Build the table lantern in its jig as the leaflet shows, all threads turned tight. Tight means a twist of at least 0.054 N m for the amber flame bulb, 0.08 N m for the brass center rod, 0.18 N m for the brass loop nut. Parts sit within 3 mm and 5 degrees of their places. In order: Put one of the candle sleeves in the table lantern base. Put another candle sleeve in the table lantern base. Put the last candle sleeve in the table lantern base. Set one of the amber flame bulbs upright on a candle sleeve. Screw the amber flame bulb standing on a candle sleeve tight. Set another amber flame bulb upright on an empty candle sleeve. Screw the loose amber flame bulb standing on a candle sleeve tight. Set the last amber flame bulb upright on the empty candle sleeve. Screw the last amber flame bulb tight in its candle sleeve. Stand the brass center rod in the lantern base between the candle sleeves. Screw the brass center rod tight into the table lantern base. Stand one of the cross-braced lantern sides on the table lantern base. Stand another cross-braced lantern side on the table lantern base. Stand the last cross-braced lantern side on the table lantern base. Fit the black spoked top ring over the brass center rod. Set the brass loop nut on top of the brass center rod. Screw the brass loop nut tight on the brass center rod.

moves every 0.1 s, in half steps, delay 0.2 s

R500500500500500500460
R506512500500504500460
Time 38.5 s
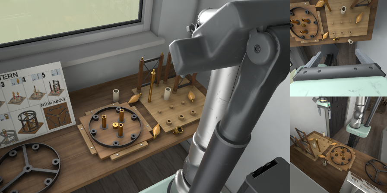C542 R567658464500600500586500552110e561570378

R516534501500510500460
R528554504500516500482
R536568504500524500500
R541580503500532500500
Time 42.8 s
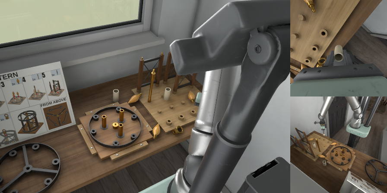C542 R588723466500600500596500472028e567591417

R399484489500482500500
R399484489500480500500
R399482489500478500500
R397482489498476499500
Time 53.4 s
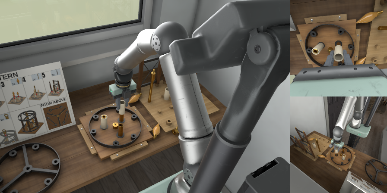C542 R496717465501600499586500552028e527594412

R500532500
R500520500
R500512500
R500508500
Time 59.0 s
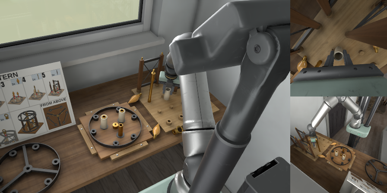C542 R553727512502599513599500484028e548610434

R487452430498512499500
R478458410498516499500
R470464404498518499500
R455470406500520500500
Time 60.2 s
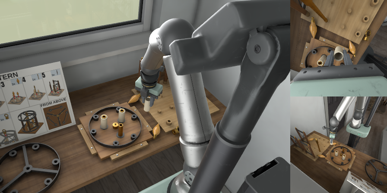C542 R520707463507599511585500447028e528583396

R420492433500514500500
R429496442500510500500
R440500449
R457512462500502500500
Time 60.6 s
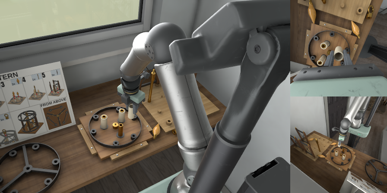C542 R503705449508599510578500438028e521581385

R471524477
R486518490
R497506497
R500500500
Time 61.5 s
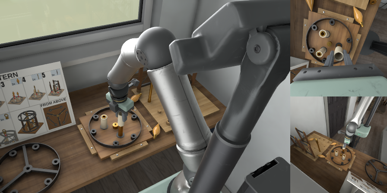C542 R496709443508599510578500437028e517582383

R501512498
R500514500
R499518502
R500534500
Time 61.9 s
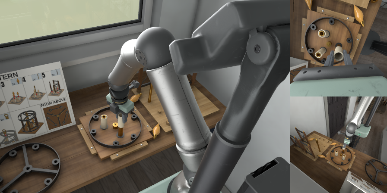C542 R496711442508599510578500437028e516584384

R500552500
R500556500
R500546500
R500530500
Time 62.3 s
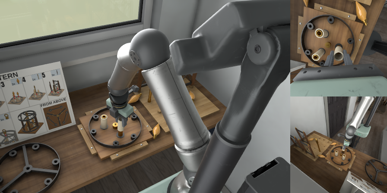C542 R496720443508599510578500437028e511589389

R500518500
R500512500
R500510500
hold
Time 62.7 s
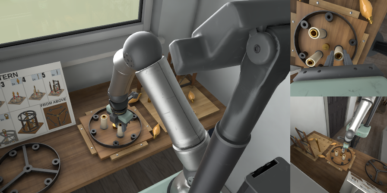C542 R496726443508599510578500437028e509591392

hold
R500500500
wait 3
R500500500500500500518
hold
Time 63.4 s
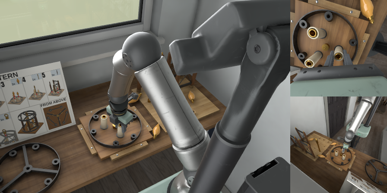C542 R496727443508599510578500437028e508592392

hold
hold
R500490500
R500468500
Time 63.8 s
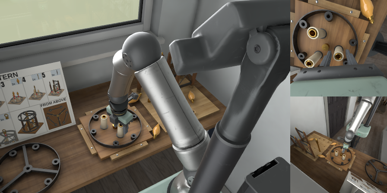C542 R496727443508599510578500437046e508592392

R506454500498498501510
R518454503495496503500
R538468511490490505500
R563490518482482511500e562488545
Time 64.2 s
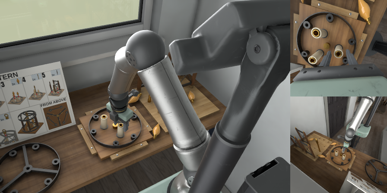C542 R497720443507599509578500438056e514586389

R583508524476476518500e572500567
R589516524473472521500e582508578
R591516524472470525500e587516581
R591514524473468528500
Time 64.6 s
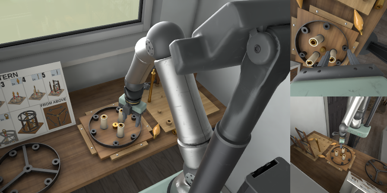C542 R512718447497600495586500450056e530586402

R587514523478470527500
R577516520483476522500
R564518516486482519500
R541526508490488512500
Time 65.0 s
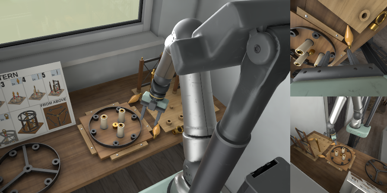C542 R531722452481595474594511469056e547592418

R523532500494494507500
R507520498
R502506501
hold
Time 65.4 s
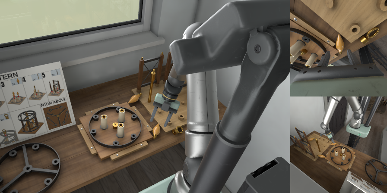C542 R539727453475591466595517475056e552598425

hold
R497518497
R495536494
R494540492
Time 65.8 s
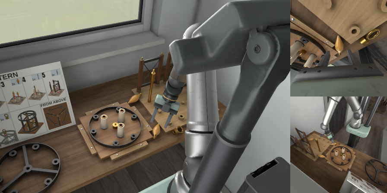C542 R539728453475591467595517475056e552598425

R496536493
R497528495
R499518498
R498508499
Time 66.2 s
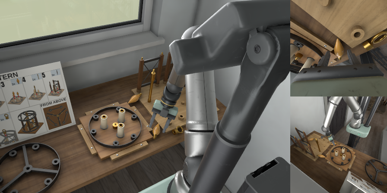C542 R538736452475591466595517475056e552603429

hold
hold
R500500500499500502469
hold
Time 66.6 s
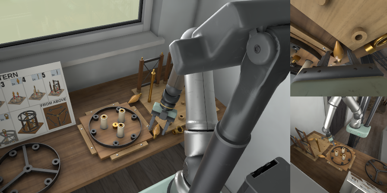C542 R537738452475591466595517475056e552604430

R500500500500500500500
hold
hold
hold
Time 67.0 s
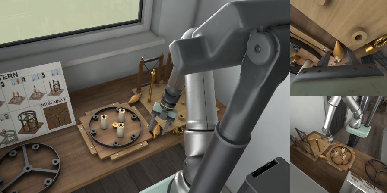C542 R537738452475591466595517475056e552604430

hold
hold
R500502500500500500492
hold
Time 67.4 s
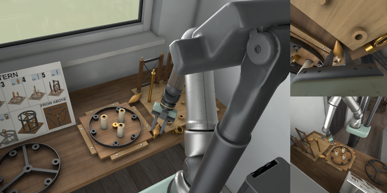C542 R537737452475591466595518475033e552604430

hold
R500480500500498500500
R498454499503494505500
R484436499509482519500
R467434499514468531500
R449438498521456542500
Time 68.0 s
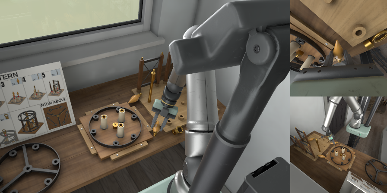C542 R536729452471590467595524482033e555598425

R434444498527450550500
R430450498531450551500
R429456500535452552500
R432460499539452551500
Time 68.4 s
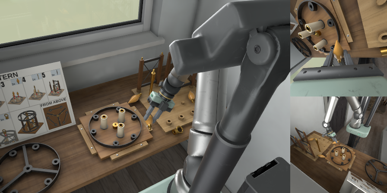C542 R523716451452583470581555523033e564593420

R434462499542454550500
R433464501544458548500
R432466503546460549500
R430468503551462548500
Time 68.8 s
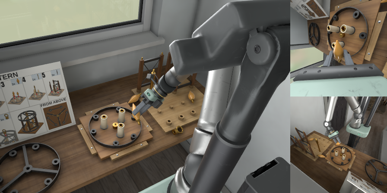C542 R508708451433570474542564564033e575594420

R428470504555466547500
R424476505556470545500
R421484506556472545500e550574544
R422496509553478540500e542588550
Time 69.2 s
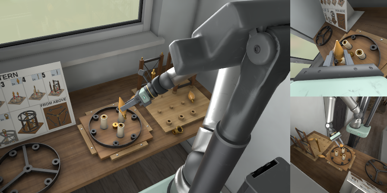C542 R492701452417552479501540592033e587604425

R431510507545484532500e536598550
R453524505533488522500e528592541
R472530502523492515500e518576530
R487522502512498510500e510544515
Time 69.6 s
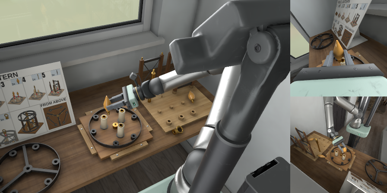C542 R477703453409537481482506598033e594623435

R498508499503500503500e501514504
R501502498
hold
hold
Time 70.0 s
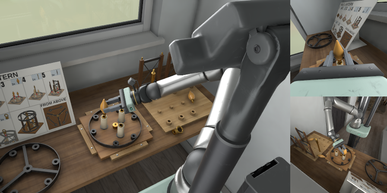C542 R476705453408534482481500598033e595628437

hold
R500504500
R498506501499500502500
R498510501
R498512499
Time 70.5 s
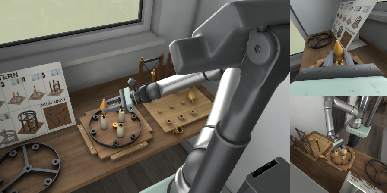C542 R476706453408534482481500598033e595629438

R500514500
R500514500
R500510500
R500506500
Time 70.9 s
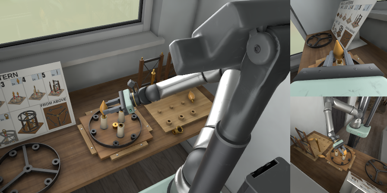C542 R475708453408534482481500598033e595632439

R500504500
hold
hold
R500500500500500500500
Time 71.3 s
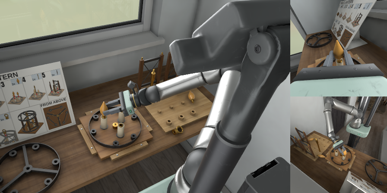C542 R475709453407533482481500598033e596633439

hold
hold
hold
R500500500500500500513
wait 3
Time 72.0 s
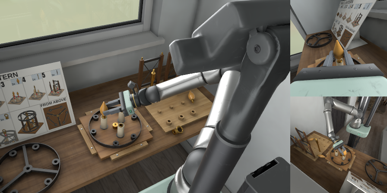C542 R475709453407533482481500598046e596633439

R500502500501494498500
R500504500502482492500
R498504499504468487500
R499502498507458483500
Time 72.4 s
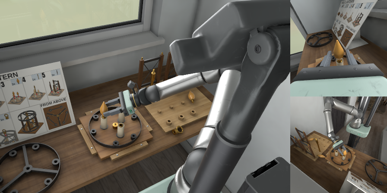C542 R475710453409535476475500597046e591630439

R499500498509452482500
R501500498511450478500
R501502498515450477500
R499502498519450478500
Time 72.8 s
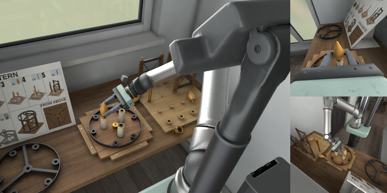C542 R475710453428549451443500582046e571621441

R501502498523452479500
R501502498525452478500
R501500498528450481500
R501502498530450484500
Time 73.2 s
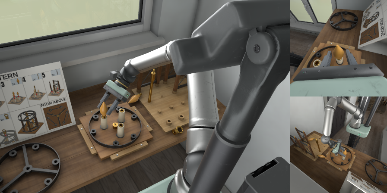C542 R476710452459568439417499556046e554617439

R502502501533450487500
R502504501534450489500
R502502501536448492500
R502502501537446496500
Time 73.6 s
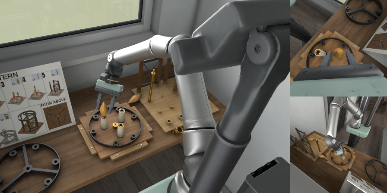C542 R476711452489585448402499520046e542612434

R501502502537444500500
R501502502538442505500
R499502502537438509500
R499502502534436512500
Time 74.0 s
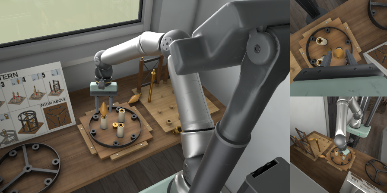C542 R476711453506596473403499477046e536605427

R499502502527436514500
R499500502521440514500
R499500502513454512500
R500500500507478506500
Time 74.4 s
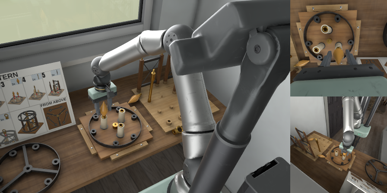C542 R476712453502600497424500435046e538598422

R500500500502494501479
hold
hold
hold
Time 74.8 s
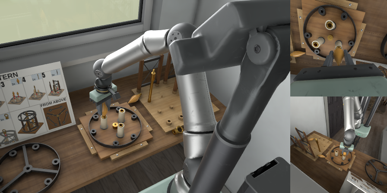C542 R476712453500600500432500427033e540597421

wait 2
R500500500500528500500e489492488
R500500500500558500500
R500500500500582500500
R500500500500598500500
